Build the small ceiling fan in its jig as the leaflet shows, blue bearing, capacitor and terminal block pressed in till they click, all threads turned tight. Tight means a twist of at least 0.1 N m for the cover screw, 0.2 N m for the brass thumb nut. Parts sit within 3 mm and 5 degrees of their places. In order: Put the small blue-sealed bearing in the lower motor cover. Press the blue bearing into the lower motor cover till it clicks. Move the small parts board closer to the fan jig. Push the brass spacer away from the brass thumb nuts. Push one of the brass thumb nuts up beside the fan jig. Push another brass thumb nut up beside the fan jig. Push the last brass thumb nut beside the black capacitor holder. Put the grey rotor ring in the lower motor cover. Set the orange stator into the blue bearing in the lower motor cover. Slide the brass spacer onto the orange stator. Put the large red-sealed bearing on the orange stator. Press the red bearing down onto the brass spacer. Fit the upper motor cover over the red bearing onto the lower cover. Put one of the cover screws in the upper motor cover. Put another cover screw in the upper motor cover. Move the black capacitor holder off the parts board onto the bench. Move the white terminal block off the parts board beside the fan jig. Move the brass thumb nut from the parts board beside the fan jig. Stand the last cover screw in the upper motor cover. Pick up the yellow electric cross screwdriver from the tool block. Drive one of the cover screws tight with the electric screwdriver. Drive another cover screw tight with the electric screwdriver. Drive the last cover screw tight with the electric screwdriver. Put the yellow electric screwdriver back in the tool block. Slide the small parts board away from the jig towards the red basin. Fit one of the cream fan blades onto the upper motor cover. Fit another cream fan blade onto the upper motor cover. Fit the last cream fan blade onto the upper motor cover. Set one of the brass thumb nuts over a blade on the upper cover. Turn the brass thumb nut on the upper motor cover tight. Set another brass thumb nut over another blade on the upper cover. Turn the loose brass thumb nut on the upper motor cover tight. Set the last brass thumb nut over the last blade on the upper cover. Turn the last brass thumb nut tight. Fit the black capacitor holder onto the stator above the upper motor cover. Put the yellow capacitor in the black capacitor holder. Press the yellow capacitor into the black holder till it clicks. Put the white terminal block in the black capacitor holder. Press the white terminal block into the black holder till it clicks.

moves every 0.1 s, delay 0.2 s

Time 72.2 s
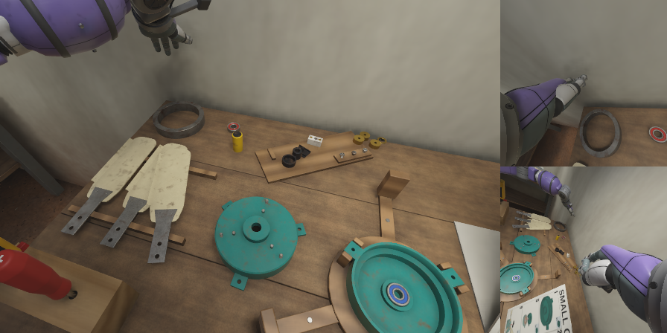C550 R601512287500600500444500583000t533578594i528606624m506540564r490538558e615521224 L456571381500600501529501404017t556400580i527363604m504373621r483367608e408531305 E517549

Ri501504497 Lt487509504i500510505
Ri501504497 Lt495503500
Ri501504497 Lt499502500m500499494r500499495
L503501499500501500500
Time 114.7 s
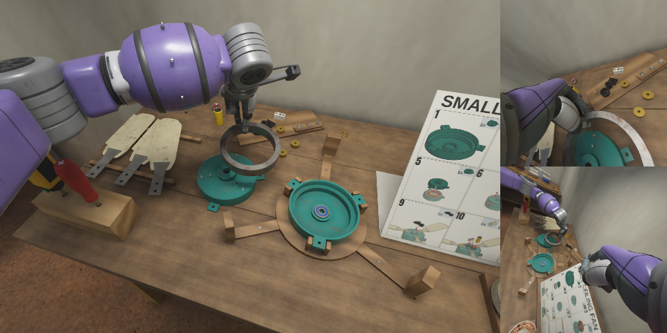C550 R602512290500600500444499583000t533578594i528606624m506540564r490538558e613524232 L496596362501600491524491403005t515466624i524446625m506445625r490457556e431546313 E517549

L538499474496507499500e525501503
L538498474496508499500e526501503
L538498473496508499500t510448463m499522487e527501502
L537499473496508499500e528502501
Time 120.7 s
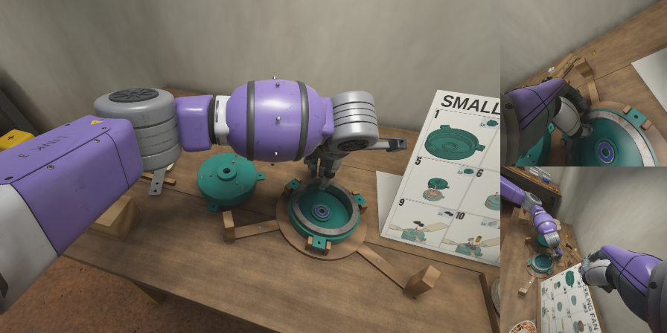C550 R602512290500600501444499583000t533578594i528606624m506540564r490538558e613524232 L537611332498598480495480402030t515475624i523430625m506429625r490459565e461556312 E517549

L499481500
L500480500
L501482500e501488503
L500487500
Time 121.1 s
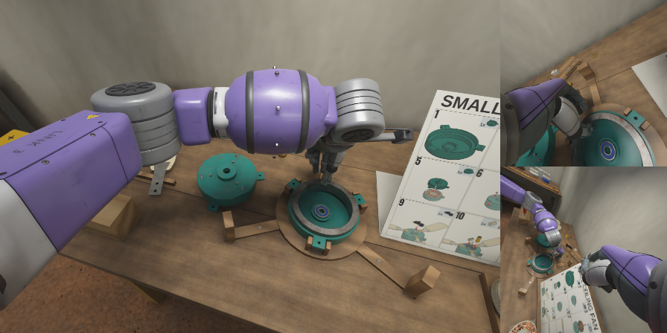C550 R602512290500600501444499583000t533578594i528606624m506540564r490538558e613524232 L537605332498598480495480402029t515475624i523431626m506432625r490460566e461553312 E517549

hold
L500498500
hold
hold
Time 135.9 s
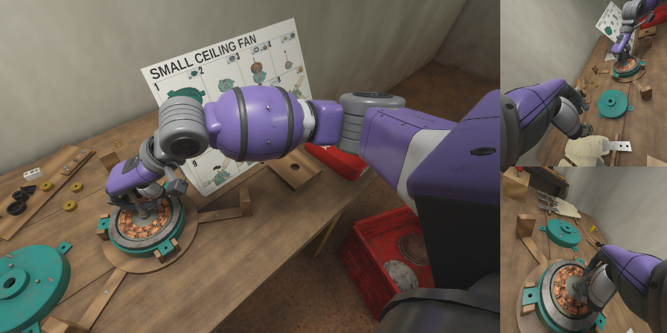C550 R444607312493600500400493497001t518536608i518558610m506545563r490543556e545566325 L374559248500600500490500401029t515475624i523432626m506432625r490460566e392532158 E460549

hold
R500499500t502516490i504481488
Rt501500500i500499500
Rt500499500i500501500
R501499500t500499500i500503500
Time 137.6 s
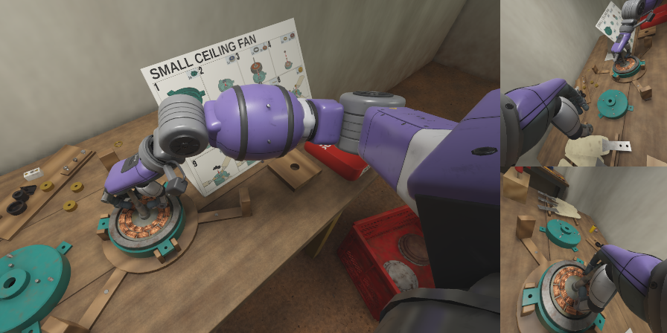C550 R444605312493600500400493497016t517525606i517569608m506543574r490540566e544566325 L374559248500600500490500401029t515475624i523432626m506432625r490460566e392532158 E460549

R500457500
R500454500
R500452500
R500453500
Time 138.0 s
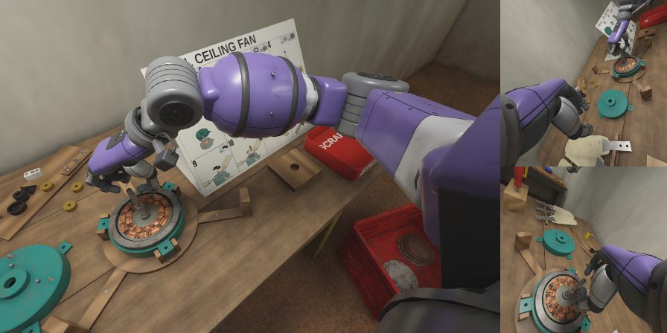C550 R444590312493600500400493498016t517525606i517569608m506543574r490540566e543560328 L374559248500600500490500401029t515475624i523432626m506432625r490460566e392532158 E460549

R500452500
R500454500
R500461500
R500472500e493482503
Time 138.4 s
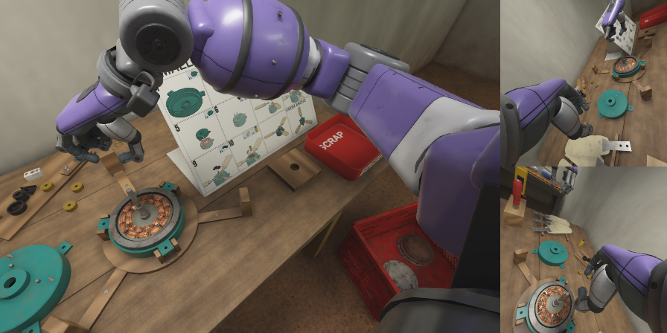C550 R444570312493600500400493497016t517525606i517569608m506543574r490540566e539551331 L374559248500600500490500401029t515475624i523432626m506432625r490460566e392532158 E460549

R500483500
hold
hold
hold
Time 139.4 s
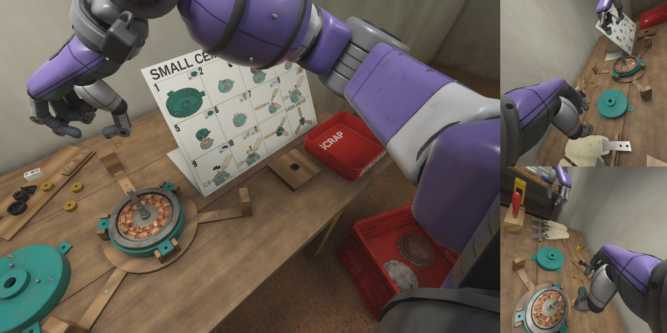C550 R443560312493600500400493497016t517525606i517569608m506543574r490540566e536544332 L374560248500600500490500401029t515475624i523432626m506432625r490460566e392532158 E460549

B504498500
B514492501
B529484501
B541478502
B547474502
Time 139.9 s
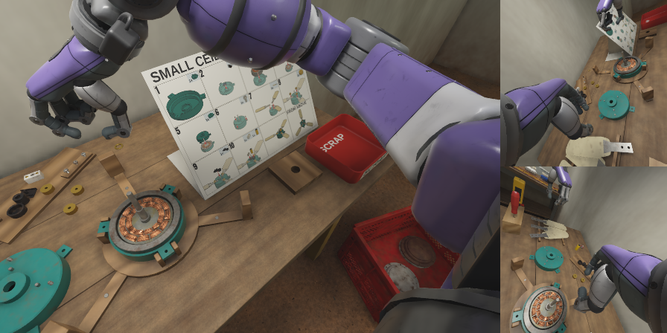C550 R443560312493600500400493497016t517525606i517569608m506543574r490540566e536545332 L373559248500600500490500401029t515475624i523432626m506432625r490460566e392532158 E460549

B546475502
B537480502
B524487502
B509495501
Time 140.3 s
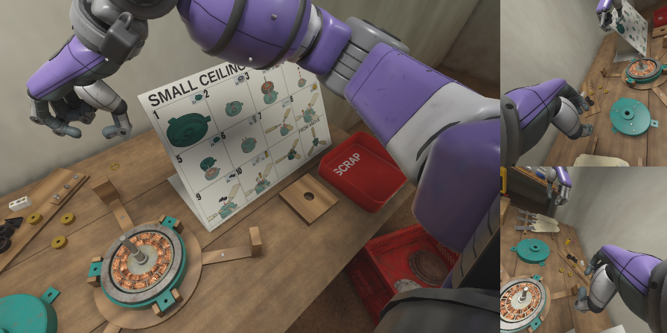C551 R443560311493600499400493498016t517525606i517569608m506543574r490540566e537544329 L374560248500600500489500401029t515475624i523432626m506432625r490460566e392532155 E460549

hold
hold
L500500499
hold
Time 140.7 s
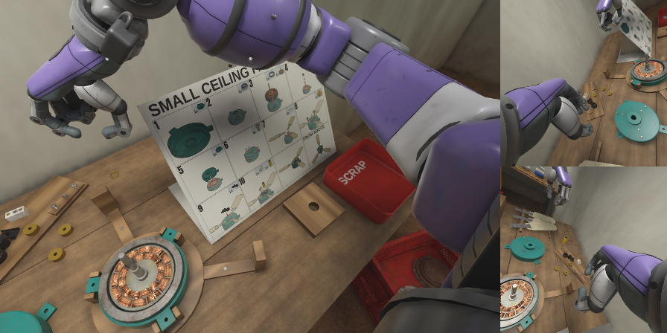C550 R443560312493600499400493497016t517525606i517569608m506543574r490540566e536545333 L374560248500600500490500401029t515475624i523432626m506432625r490460566e392532159 E460549

hold
hold
hold
Lt500502501i500497501m500502499
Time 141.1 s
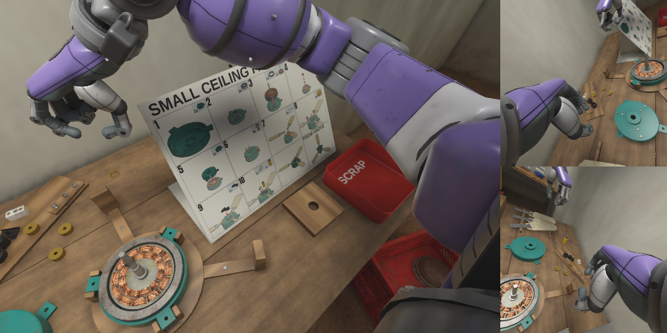C550 R443560312493600499400493497016t517525606i517569608m506543574r490540566e536544332 L374560248500600500490500401029t515475624i523432626m506432625r490460566e392532158 E460549

Lt500511502i499486502m499512491
Lt500524502i496473501m499522474
Lt501531499i494469498m500520461
Lt501526497i494477496m501511462
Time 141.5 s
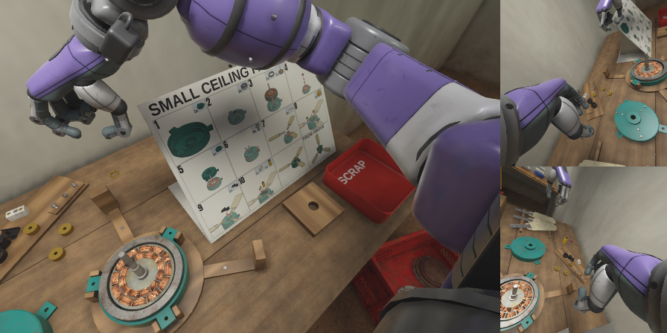C550 R443560312493600500400493497016t517525606i517569608m506543574r490540566e536544332 L374560248500600500490500401036t514482625i523423628m505440619r490460566e392532158 E460549

Li495489497m501501478
Lm501501490
Lm500501496
Lt499500500i500501500
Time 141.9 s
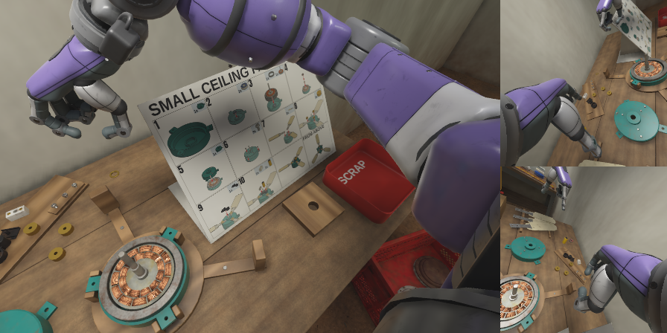C550 R443560312493600500400493497016t517525606i517569608m506543574r490540566e536544332 L374560248500600500490500401071t515511623i516395624m506455577r490460566e392532158 E460549

R505499504 L502502506500499500500t500494501i500506501
R513497509 L505506515500498500500t500489501i500510501
R523494517500500499500 L509511527500497500500t500489501i500510500
R532491524 L513516537500496500500t500490499
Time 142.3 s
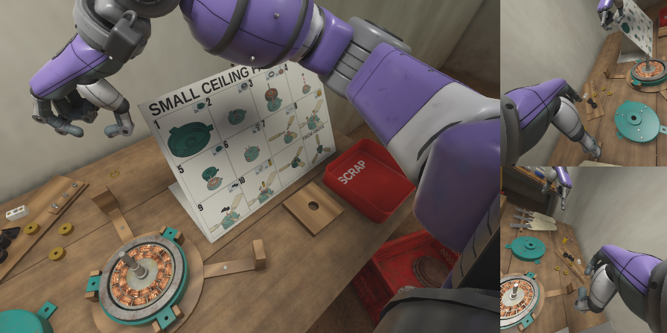C550 R445560313493600500400493497016t517525606i517569608m506543574r490540566e537544332 L374560250500600500490500400064t515508624i515402626m506457574r490460566e392532159 E460549

R537490529500500498500 L515518544500495500500t500490494i500508491
R540489531 L516519548500495500500t500488486i500511484
R541489531500500498500 L516519548500495500500t501489484i501510483
R542489531 L516520548500495500500t501491488i501509490
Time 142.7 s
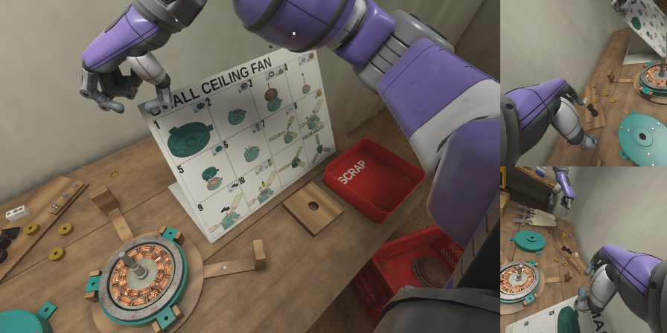C550 R458556322495600500400495497016t517525606i517569608m506544574r490540566e549543331 L380567265500600500496500400042t515493621i515415621m506457574r490460566e388535169 E460549

R541489531500500498500 L516520547501494501500t501489494i501510497e494508541
R541490531 L516519547501494501500t501490498i501506500
R541489531500500498500e526489490 L516519548501495501500t500496499i501505500
R540489530500500498500e524488490 L516519547500495500500i501503500
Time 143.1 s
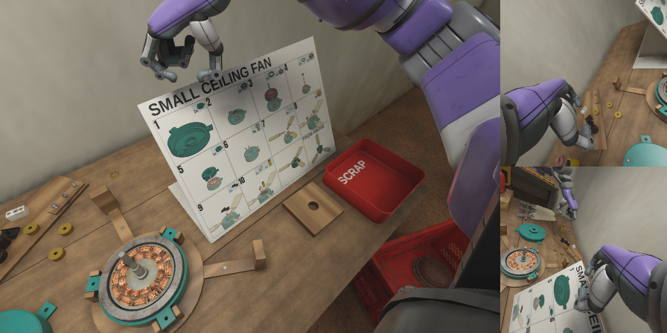C550 R476551335497600500400497497016t517525606i517569608m506543574r490540566e564540328 L387575285500600500504500400022t517480607i517428608m506457574r490460566e384540186 E460549

R539489530501500498500e520490491 L516520549500494500500t500501500i500503500
R538491529 L516520548500494500500t500499500
R531491524 L516519549501495501500t500500499i500501499
R521494516500500499500 L515519547501495501500t500495499i501505498m500500498r500500499
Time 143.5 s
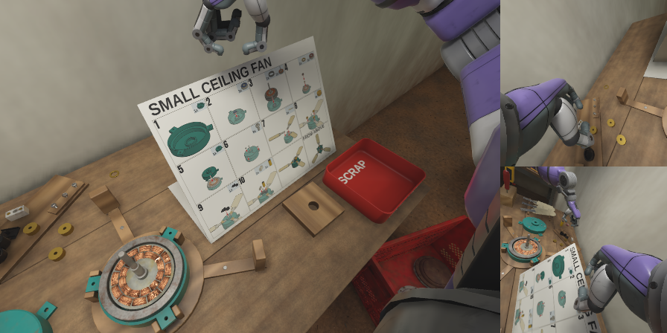C550 R493547347499600500400499497016t517525606i517569608m506543574r490540566e574535323 L394583305501600499512499401018t517477606i517432608m506457574r490460566e385544206 E460549

R512497509 L516520548501494501500t500497500i500500499m501500500r500501500
R504499503500500499500 L515519547500494500500t500497500i500503499r500500499e522505545
L515520547500495500500t500500501i499497501m500500501r500500501e526504545
L515521547501495501500e530505545
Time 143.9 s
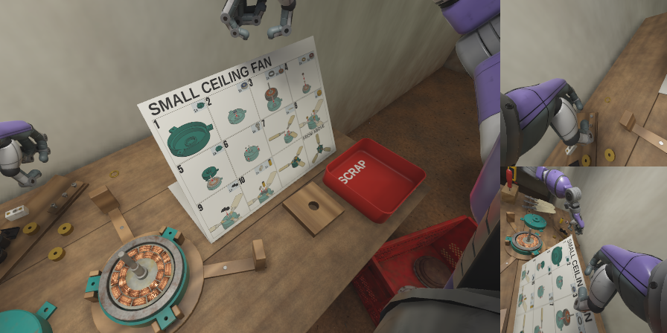C550 R501545353499600500400499497016t517525606i517569608m506544574r490540566e578534321 L401591325500600500520500402013t517473606i518434607m506457573r490460566e392548225 E460549

L513528540501495501500e530509538
L511533533501496500500
L507538523500497500500
L503541513
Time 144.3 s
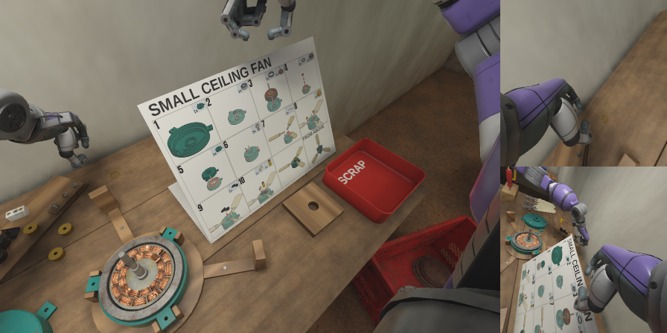C550 R501545353500600500400500497016t517525606i517569608m506544574r490540566e577534321 L407601343500600500527499404014t517474607i517432608m506457574r490460566e404551243 E460549

L500537505
L499529501
L499516500
L500507500
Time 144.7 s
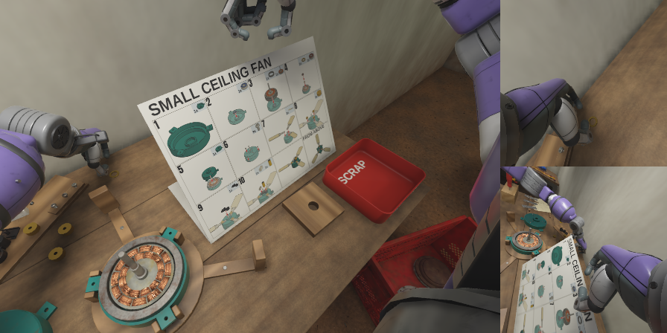C550 R501545353500600500400500497016t517525606i517569608m506544574r490540566e577534321 L409617348501600499528499404014t517474607i517432608m506457574r490460566e414557251 E460549

hold
hold
hold
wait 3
L499506500501499500500
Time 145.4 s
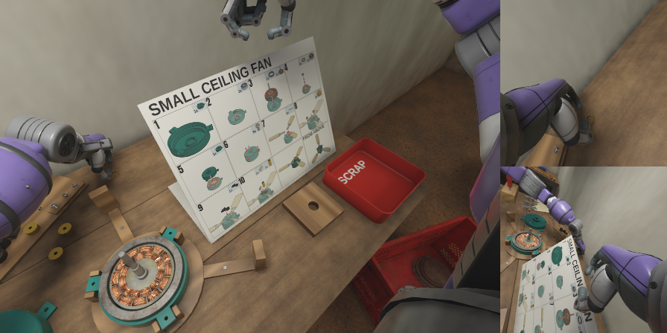C550 R501545353500600500400500497016t517525606i517569608m506544574r490540566e577534321 L409619348500600499528499404014t517474607i517432608m506457574r490460566e416559251 E460549

L499513501
L500517501
L501515500
L500511500
L499508500
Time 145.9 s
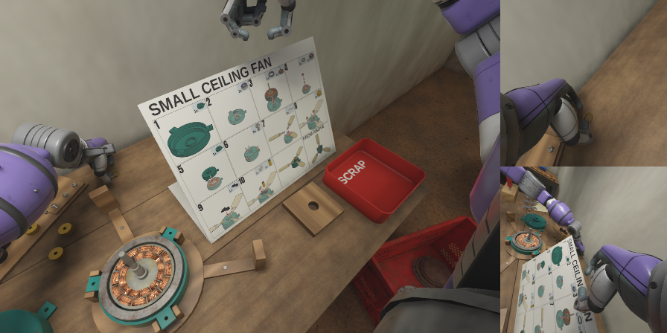C550 R501545353500600500400500497016t517525606i517569608m506544574r490540566e577534321 L409624349500600500529500404014t517474607i517432608m506457574r490460566e418561252 E460549

L500504500
hold
hold
Lt501497500i500502501
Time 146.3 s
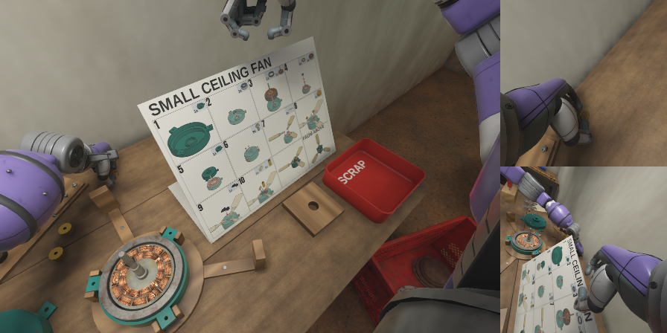C550 R501545353500600500400500497016t517525606i517569608m506544574r490540566e577534322 L409627349500600501529501404014t517474606i517432607m506457574r490460566e419562252 E460549

Lt501495500i501504501
hold
Li500505500
Lt500501500i499500500
Lt500501499i500502499m500500499r500500499
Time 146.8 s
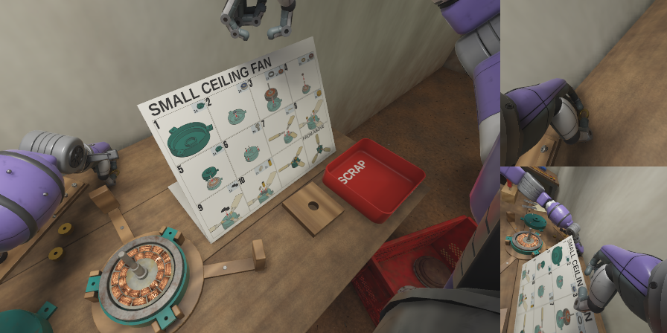C550 R501545353500600500400500497016t517525606i517569608m506544574r490540566e577534321 L409627349500600501529501404009t518470606i518435608m506457574r490460566e419562252 E460549

L500503499t500499499i501503499m500500497r500500497
Lt500499499
Lt500497499i500504499m500500497r500500497
Li500504499m500500497r500500497
Lm500500497r500500497
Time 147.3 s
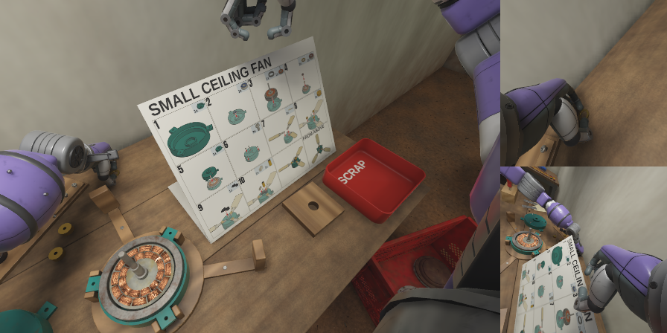C550 R501545353500600500400500497016t517525606i517569608m506544574r490540566e577534322 L409627349500600501529501404009t518470606i518436607m506457572r490460564e419562252 E460549

Lm500500497r500500497
hold
Lm500500497r500499498
L500499499
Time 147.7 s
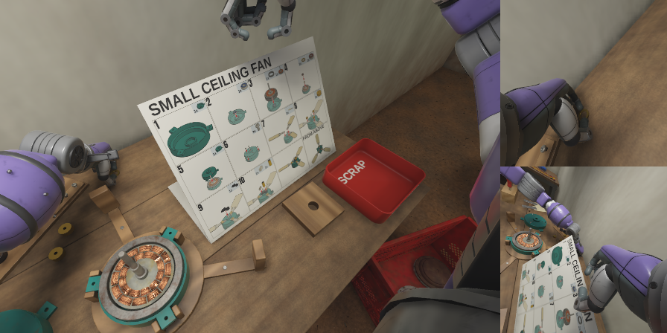C550 R501545353500600500400500497016t517525606i517569608m506544574r490540566e577534322 L409627349500600501529501404009t518470606i518436607m506457567r490460560e419562252 E460549

L500496499
L500490500m500499499r500499499
L500484500
L500474500e488486496
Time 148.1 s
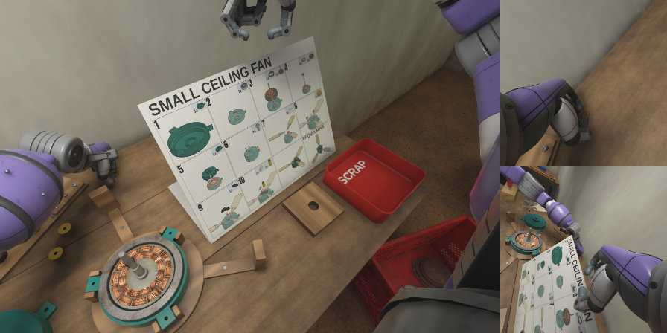C550 R501545353500600500400500497016t517525606i517569608m506544574r490540566e577534321 L409626348500600500529500404009t518470606i518436608m506457565r490459559e419562252 E460549

L501464498500501500500
L506458489500505500500
L514459479500509500500
L519468469500514500500
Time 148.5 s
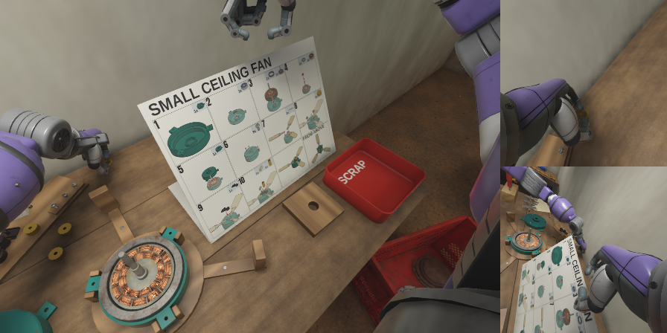C550 R501545353500600500400500497016t517525606i517569608m506544574r490540566e577534321 L409613348500600501528501404009t518470606i518436608m506456564r490458558e414557250 E460549

L524479463500518500500
L526485459499519500500e475496467
L527487458499519500500e478493468
L527487458499520499500
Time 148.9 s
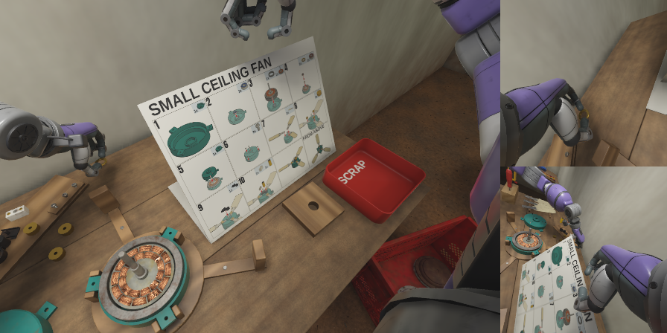C550 R501545353500600500400500497016t517525606i517569608m506544574r490540566e577534321 L417601335499600502508502400009t518470606i518436608m506456564r490458558e402554239 E460549

L527487459499520499500
L527487459499520499500
L527486459499519500500
L526487460499519500500
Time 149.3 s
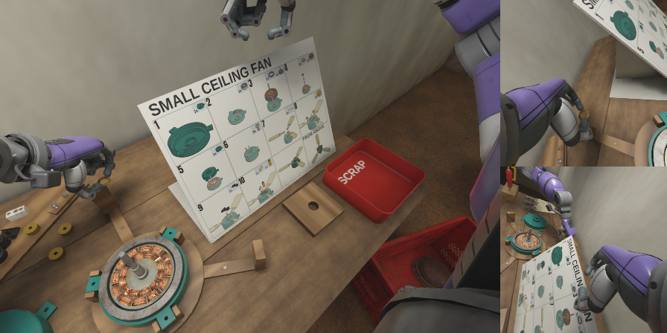C550 R501545353500600500400500497016t517525606i517569608m506544574r490540566e577534321 L428596317499600501480501402009t518470606i518436608m506456564r490458558e393552226 E460549

L526487460499519499500
L527486459499520499500e492492480
L527486459499519499500e493491482
L526488461499518500500e495493485
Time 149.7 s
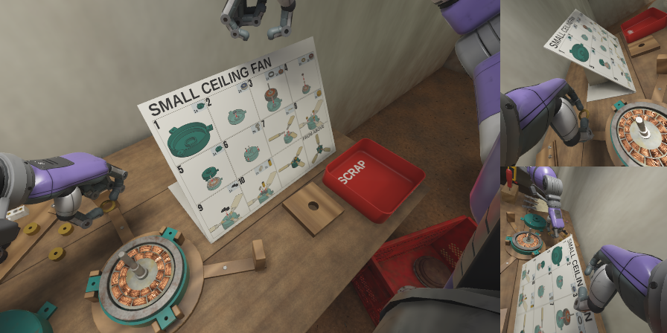C550 R501545353500600500400500497016t517525606i517569608m506544574r490540566e577534321 L439590300499600501455501411009t518470606i518436608m506456564r490458558e389550216 E460549

L523492465499517500500e496497486
L516502475500513499500e499501490
L508512487499507499500
L503511496
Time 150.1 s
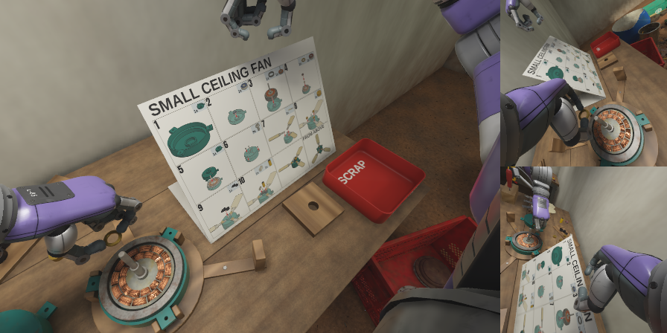C550 R501545353500600500400500497016t517525606i517569608m506544574r490540566e577534321 L448586285499600501434500425009t518470606i518436608m506456564r490458558e387547210 E460549

hold
hold
hold
L500500500
hold
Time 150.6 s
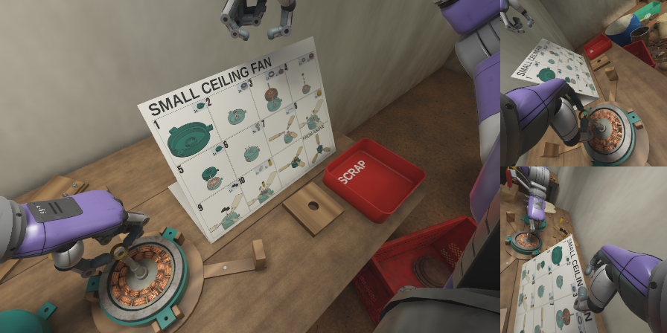C550 R501545353500600500400500497016t517525606i517569608m506544574r490540566e577534321 L449589283500600500432500427009t518470606i518436608m506456564r490458558e387549208 E460549

hold
L500505500
L499510500
L499515500
L499518500
L500522500
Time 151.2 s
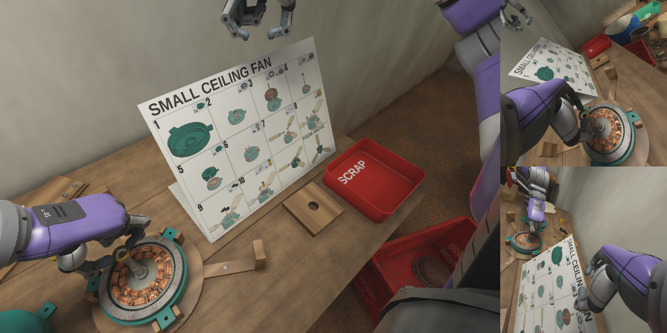C550 R501545353500600500400500497016t517525606i517569608m506543574r490540566e577534321 L449592283500600500432500427009t518470606i518436608m506456564r490458558e387550208 E460549

L500525500
L500521500
L500516500t500498499
L501510500i501503499m500500501
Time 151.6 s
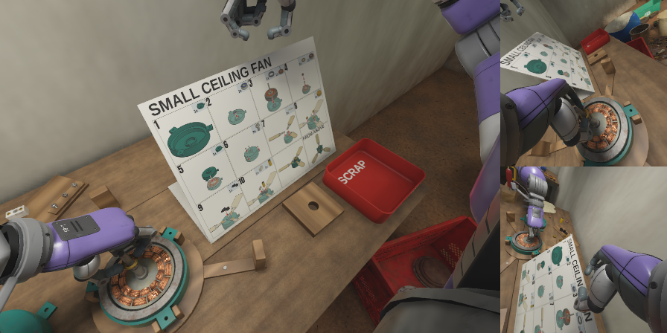C550 R501545353500600500400500497016t517525606i517569608m506543574r490540566e577534321 L449601283500600500432500427009t518470606i518436608m506456564r490458558e388554207 E460549

L501507500t500499499m500500502r500500501
L500506501498500500500m500500503r500500502
L500508501495500499500
L500510501491500499500r500501501
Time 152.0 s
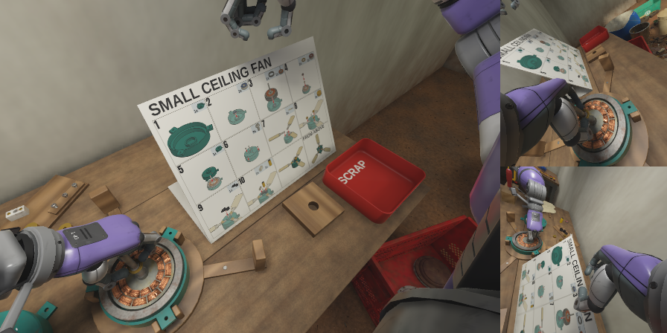C550 R501545353500600500400500497016t517525606i517569608m506544574r490540566e577534321 L449605283500600500432500427009t518470606i518436608m506456566r490458558e389557206 E460549

L500512501489500499500
L500511501489500499500
L500509501491500499500
hold
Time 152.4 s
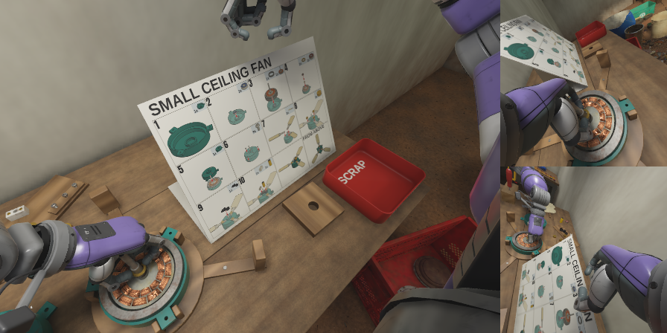C550 R501545353500600500400500497016t517525606i517569608m506544574r490540566e577534321 L449609283501599487432491428009t518470606i518436608m506456567r490459560e390558210 E460549

hold
L500500500500500500500
hold
Li500502499r500500501
Lt500499500i500501500r500500501
Lt500501500i500499500r500500499
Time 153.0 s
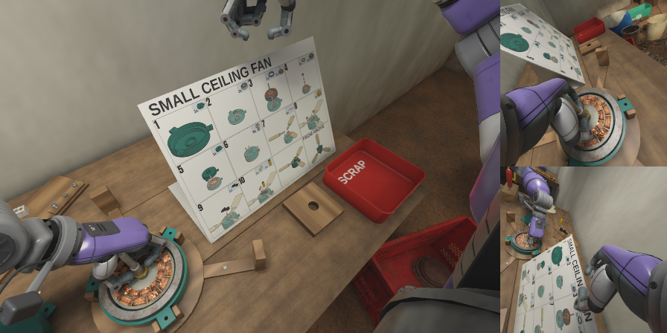C550 R501545353500600500400500497016t517525606i517569608m506544574r490540566e577534321 L449611283502598481431487428009t518470606i518437608m506456567r490459560e391559214 E460549

Lt500502500i500498500r500500499
Lt500503500i500497500
Lt499505500i499495500m500501503r500501503
Lm500501505r500501505
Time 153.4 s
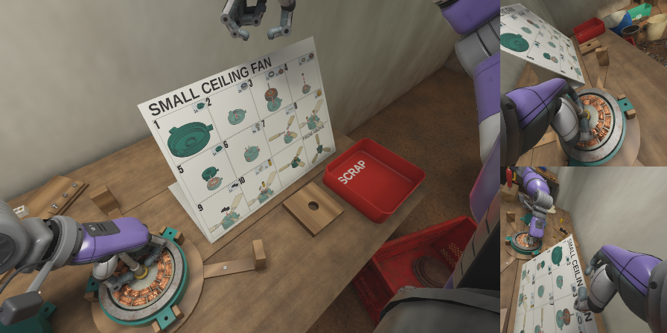C550 R501545353500600500400500497016t517525606i517569608m506544574r490540566e577534321 L449611283502598481431487428011t518471606i518436608m506456567r490459559e391559214 E460549

Lm500500505
L500499500r500500503
L500492501m500500502r500500502
L500484502e497489503
